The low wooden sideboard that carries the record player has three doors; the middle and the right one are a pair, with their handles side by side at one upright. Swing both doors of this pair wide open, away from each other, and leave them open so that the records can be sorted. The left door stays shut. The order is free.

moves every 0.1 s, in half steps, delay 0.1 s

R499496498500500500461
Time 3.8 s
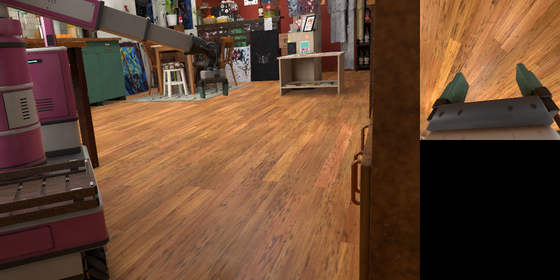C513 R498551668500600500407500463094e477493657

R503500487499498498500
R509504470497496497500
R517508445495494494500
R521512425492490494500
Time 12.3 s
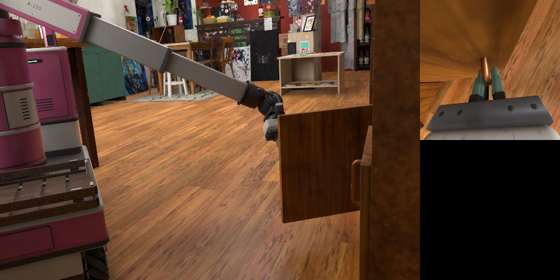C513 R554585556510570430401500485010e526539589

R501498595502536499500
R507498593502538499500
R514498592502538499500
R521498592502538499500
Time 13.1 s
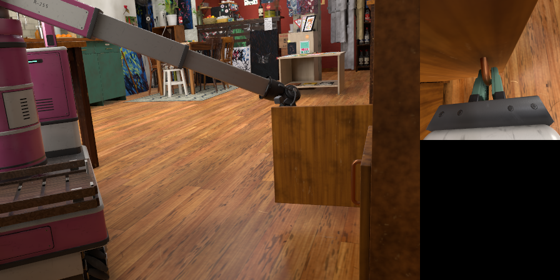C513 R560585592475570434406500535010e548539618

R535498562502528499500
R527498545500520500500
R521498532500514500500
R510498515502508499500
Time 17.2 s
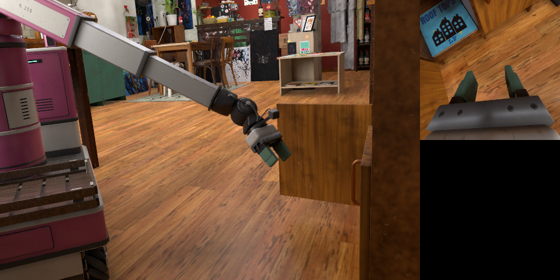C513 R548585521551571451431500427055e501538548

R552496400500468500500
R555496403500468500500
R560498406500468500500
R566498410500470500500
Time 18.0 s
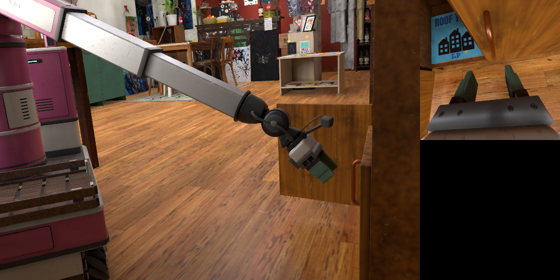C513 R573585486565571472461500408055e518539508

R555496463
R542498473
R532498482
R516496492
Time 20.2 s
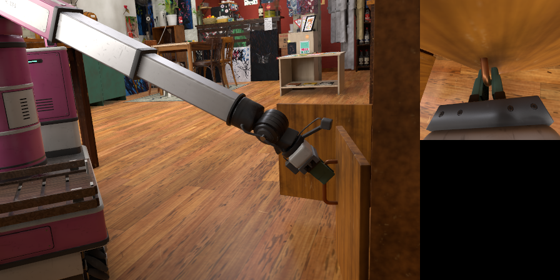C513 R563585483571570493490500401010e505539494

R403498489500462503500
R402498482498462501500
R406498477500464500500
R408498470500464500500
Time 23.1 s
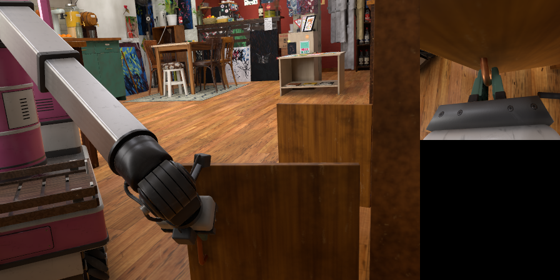C513 R489585422517570569597500476027e465540405

R492496478500500500513
R485492460
R475478445
R464460441
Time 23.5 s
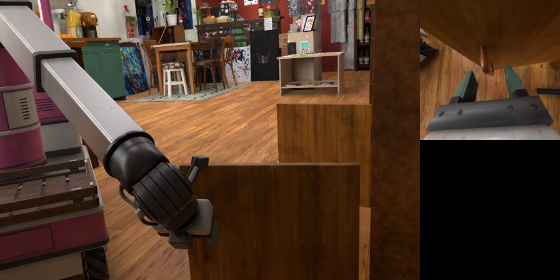C513 R486583414517571569597500476055e463538398

R455440449
R450426464
R446414482
R449410495
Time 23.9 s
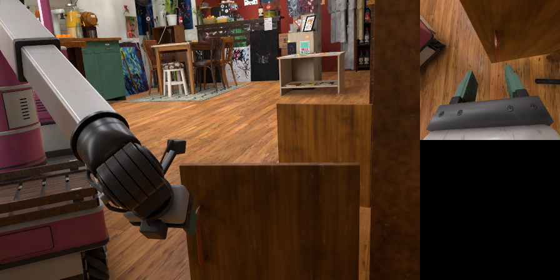C513 R478572406517571569597500476055e456530391

R456420503
R465432508
R475448508
R482462507
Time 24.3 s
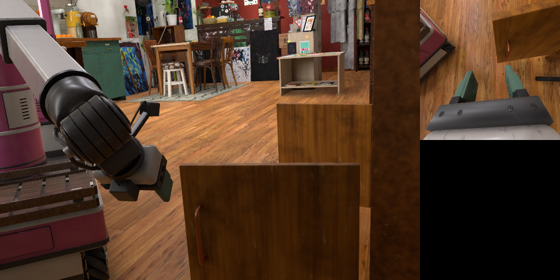C513 R470556407517571569597500476055e447514392

R490478503
hold
hold
hold
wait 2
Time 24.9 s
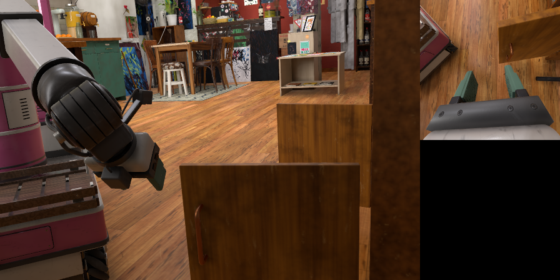C513 R468553407517571569597500476055e445510393

R500500500
hold
hold
hold
hold
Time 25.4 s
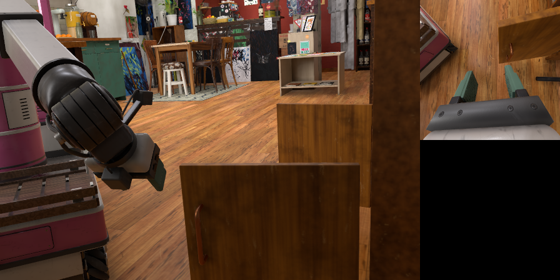C513 R468553407517571569597500476055e445510393

hold
hold
hold
hold
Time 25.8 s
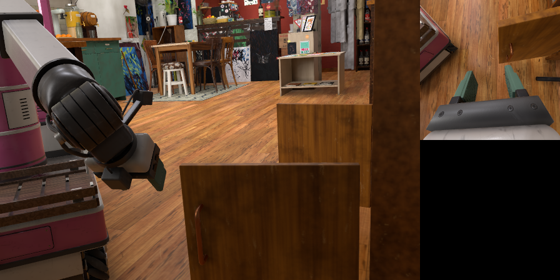C513 R468553407517571569597500476055e445510393

hold
hold
hold
hold
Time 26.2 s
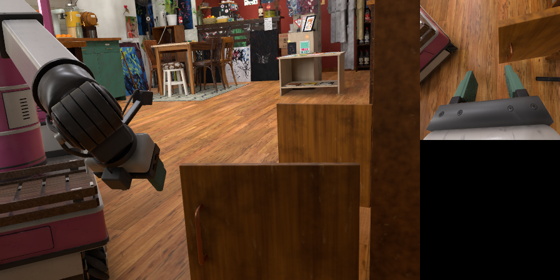C513 R468553407517571569597500476055e445510393

done
